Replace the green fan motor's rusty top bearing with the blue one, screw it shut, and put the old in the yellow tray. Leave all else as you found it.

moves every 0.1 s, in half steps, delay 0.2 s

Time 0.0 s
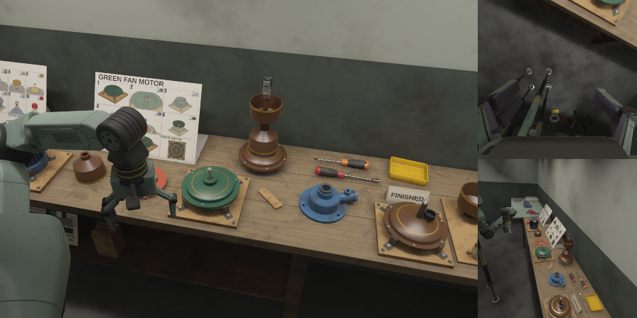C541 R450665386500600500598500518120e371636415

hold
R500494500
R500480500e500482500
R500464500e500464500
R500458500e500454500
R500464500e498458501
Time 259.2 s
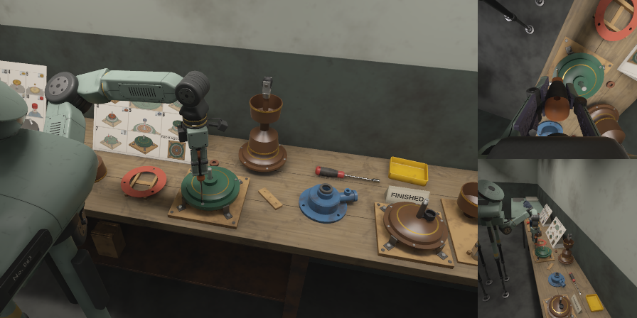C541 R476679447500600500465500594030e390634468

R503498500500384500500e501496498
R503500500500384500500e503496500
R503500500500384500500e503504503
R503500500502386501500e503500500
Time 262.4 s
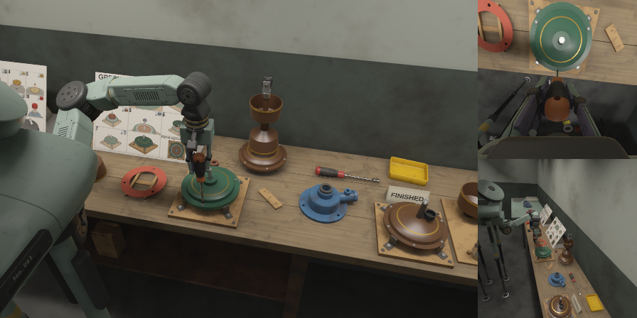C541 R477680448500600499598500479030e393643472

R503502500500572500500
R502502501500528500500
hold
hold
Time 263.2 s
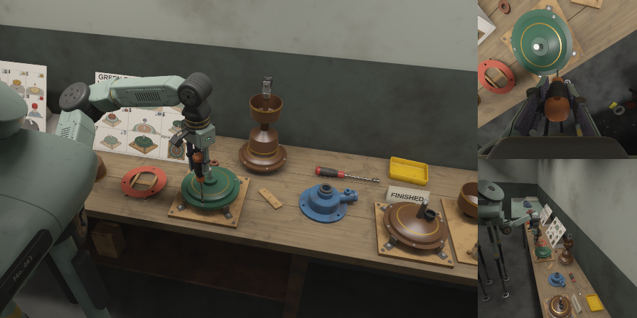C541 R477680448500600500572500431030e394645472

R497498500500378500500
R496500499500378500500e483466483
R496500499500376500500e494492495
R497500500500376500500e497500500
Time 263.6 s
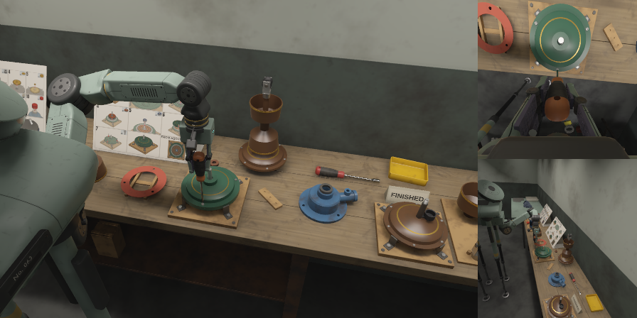C541 R476679448500600500600500500030e391636469

R498500499500374500500e496498499
R498498496500376500500e499502502
R498500496500376500500e498494496
R500500497500376500500e498494496
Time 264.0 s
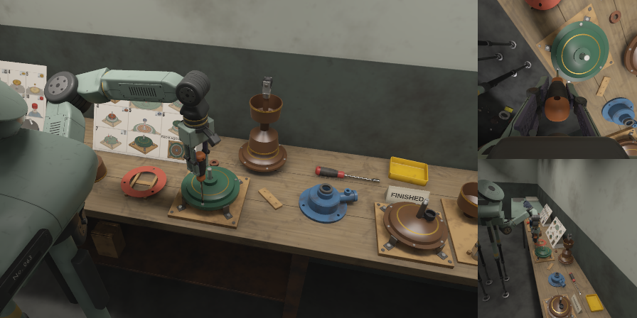C541 R476679448500600500563500577030e389634468

R500500497500376500500e502504501
R500498497500374500500e503510505
R501500498502376501500e503498500
R503500497502374501500e504496498
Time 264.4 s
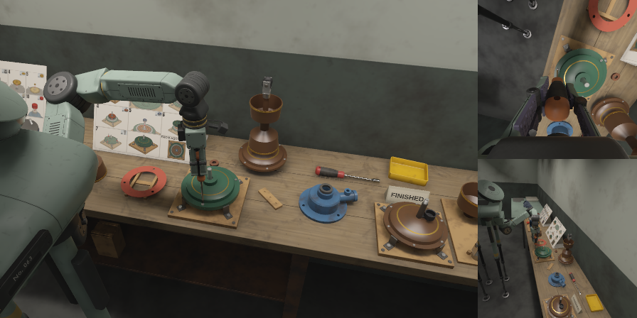C541 R476679447500600500479500598030e389634467

R503500497500374500500e504502501
R503498500500376500500e502500501
R503500500500376500500e504500501
R504500498500376500500e505506504
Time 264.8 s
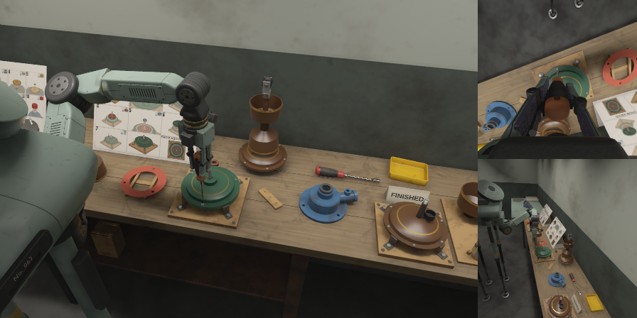C541 R476679446500600500411500545030e390634468

R503500500500374500500e506510505
R503500503500374500500e501492496
R503506503500384500500
R502512501500402500500e493474487
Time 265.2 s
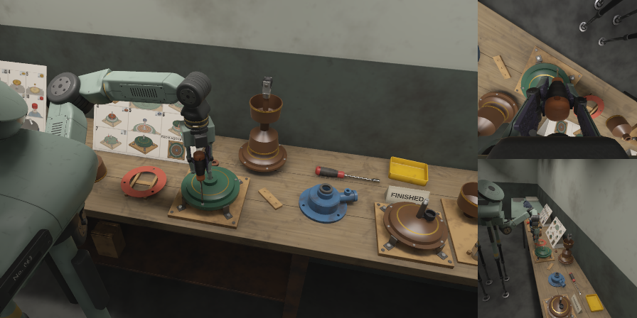C541 R477679447500600500409500459030e391635468

R500508500500480500500e502514507
R498504499500562500500e511546524
R498504499500608500500
R497504497500620500500
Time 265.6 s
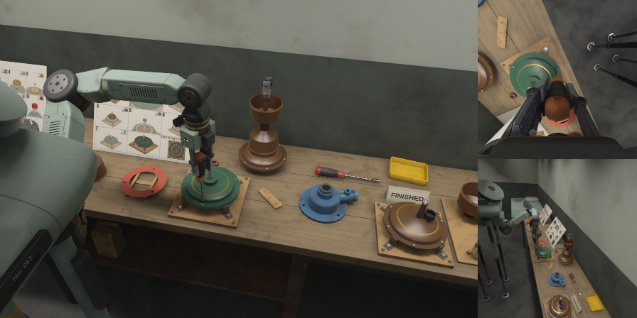C541 R477680447500600500432500427030e390632467

R496504499500620500500
R497504500497620500500e506532512
R497504500497620500500e497510503
R497504500499620502500e499506502
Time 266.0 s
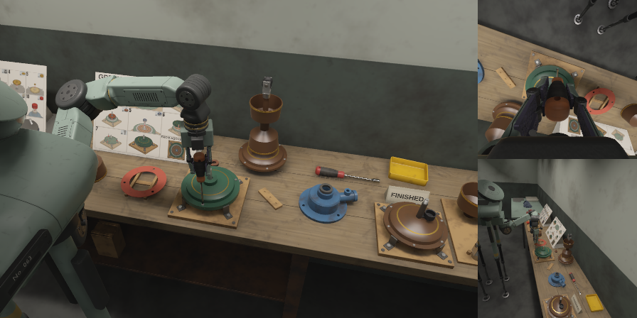C541 R476680446500600501400500499030e393642471

R497504500499620502500e497502500
R497504503499618502500e499504502
R497504503499618502500e497500500
R497504503499620502500e497500500
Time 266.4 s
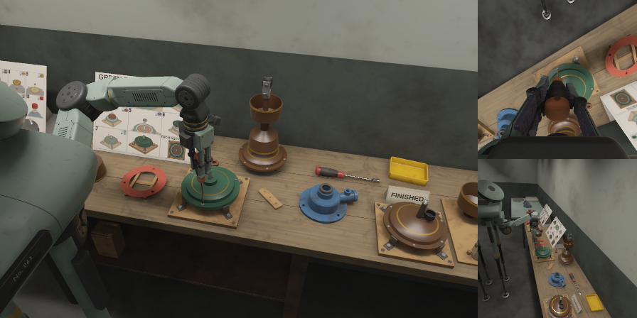C541 R476680447500600500433500574030e393643472

R497504503500620500500e499504502
R499504504500622500500e498498499
R500504503502620501500e503500500
R500504503502618501500e503500500
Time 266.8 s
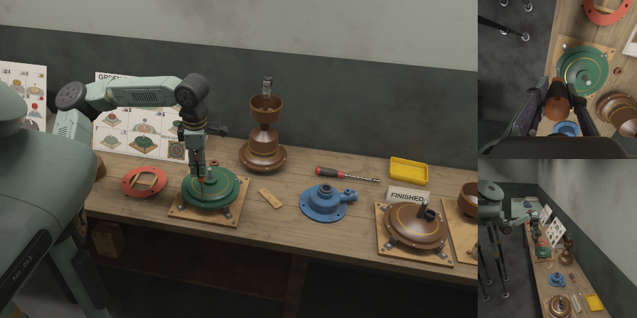C541 R476680447501600500511500599030e392644472

R502504504502622501500e503498500
R502504504499618502500e504502501
R503504503500618500500e501496498
R502502501500620500500e503500500
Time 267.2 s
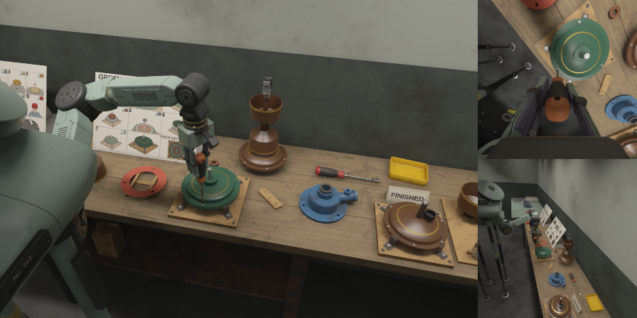C541 R476680448500600499581500559030e392644472

R503502500500620500500e503498500
R503502500500618500500e503498500
R504502498500620500500e504502501
R504502498501612498500e506506502
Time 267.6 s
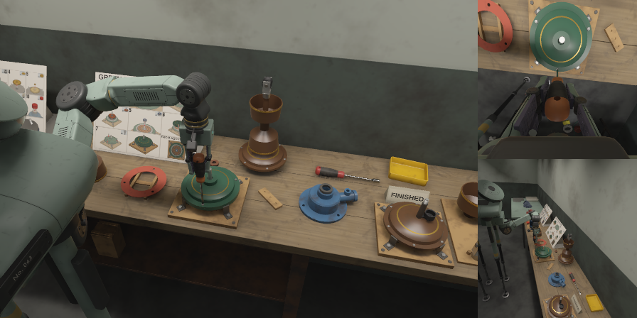C541 R476680448500600499598500479030e393644472

R503502500500572500500
R502502501500530500500
R500502500
hold
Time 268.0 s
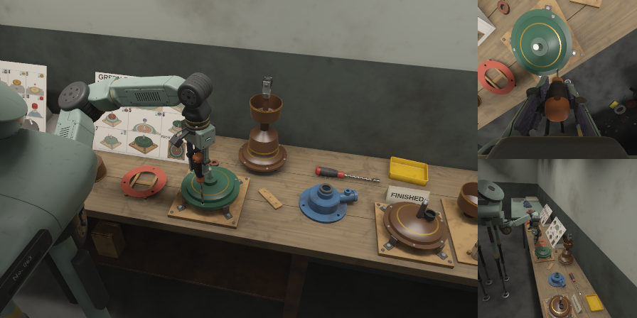C541 R477680448499600500567500426030e394644472

R500502500501498498500
R499496502500482500500
R499492502500458500500
R499492502500424500500
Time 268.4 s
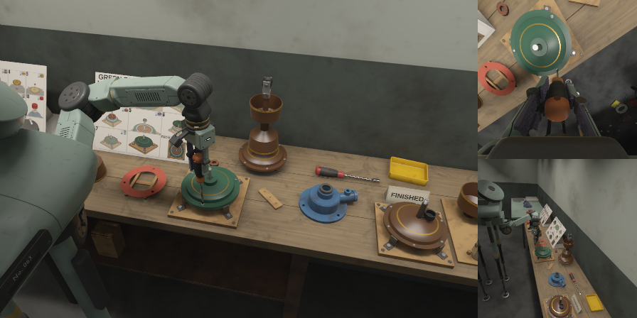C541 R477680448500600500567500426030e394644472

R497494500501394498500e477444474
R496498502501378498500e476450476
R494498501500374500500e487470484
R496500499500376500500e496498499
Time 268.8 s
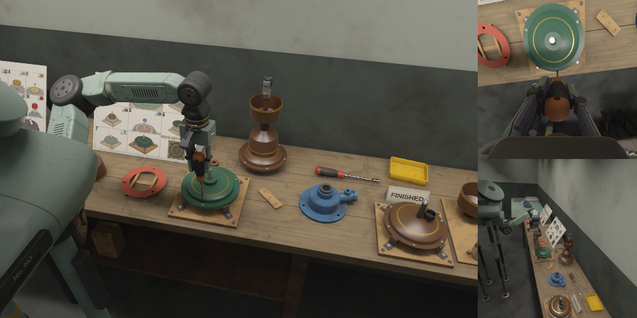C541 R477679448500600500597500477030e391637469

R498500499500376500500e500506503
R500500497500376500500e500500500
R498500496500376500500e498498499
R497500497500376500500e499502502
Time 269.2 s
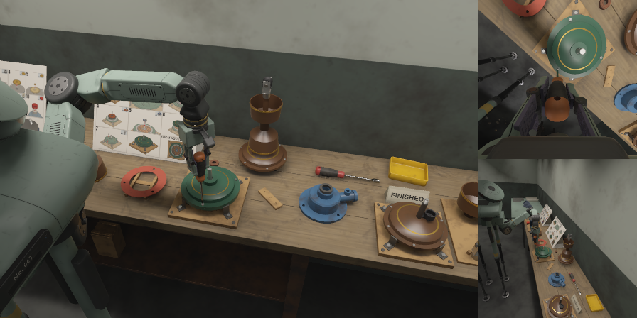C541 R476679448500600500578500562030e389634468

R498498499500376500500e498498499
R501498498500374500500e500496497
R501500496500374500500e503502500
R501500496500374500500e503504503
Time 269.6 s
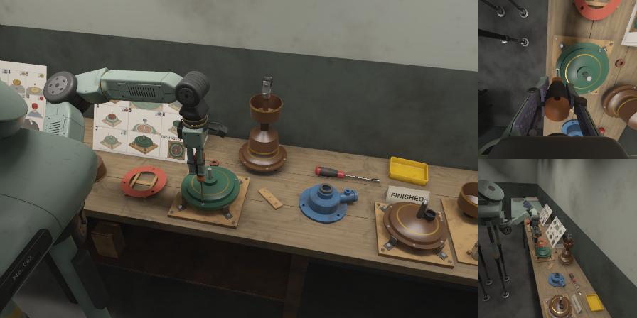C541 R476679447500600500502500600030e389634468

R503500497500374500500e506502502
R504500498502374501500e504500501
R503500500500374500500e506506502
R503500500500374500500e503504503
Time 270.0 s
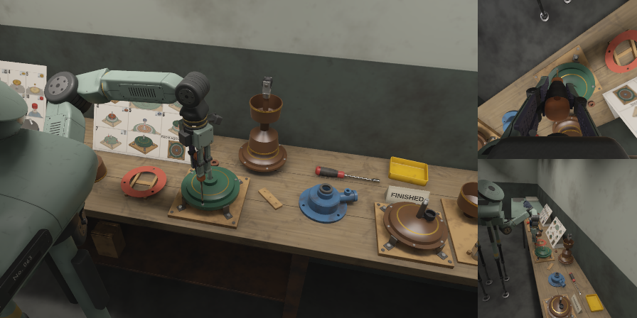C541 R476679446500600500423500564030e389634468

R503498500500374500500e503496500
R503500500500374500500e504500501
R503500500500376500500e498486493
R503506503500384500500e496486492
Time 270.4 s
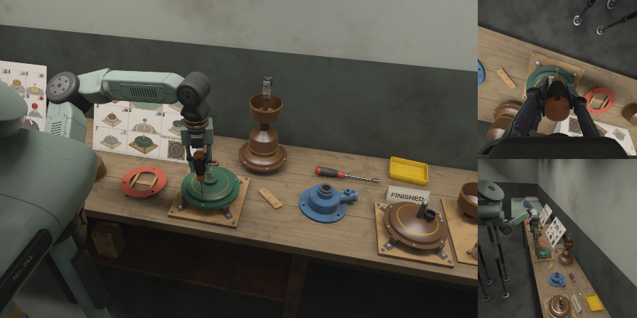C541 R477679446500600500402500479030e390634468

R500510503500402500500e498494496
R500510500500480500500e504520511
R498506499500564500500e509540520
R498504499500610500500e512542520
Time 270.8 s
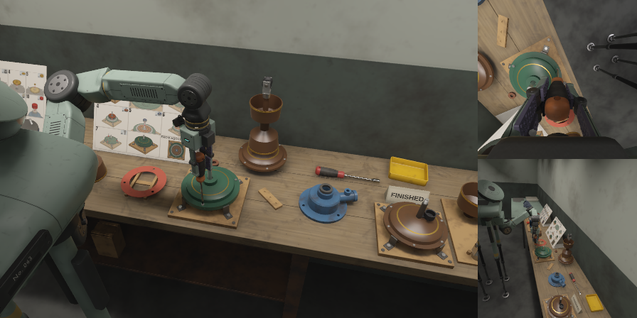C541 R477680447500600500441500419030e390632467

R498504499498618499500
R497504500498618499500
R497504500500618500500e505524509
R497504500500618500500e500510503
